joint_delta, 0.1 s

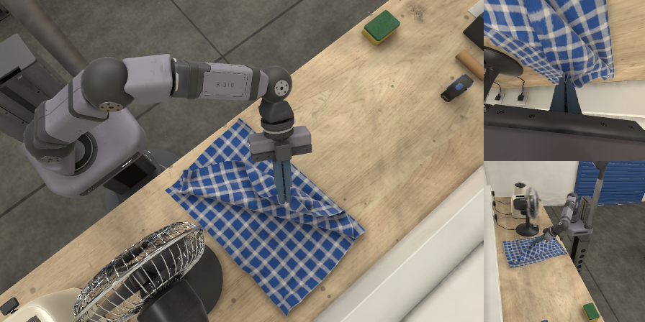R joints -59 39 72 -49 74 105, 500 338 115, 64 -35 -68, 49 87 1, 3. Torso joints 755. Camera 536 183 926, -20 16 -97, 63 78 0

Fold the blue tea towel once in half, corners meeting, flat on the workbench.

R540490524483499516503
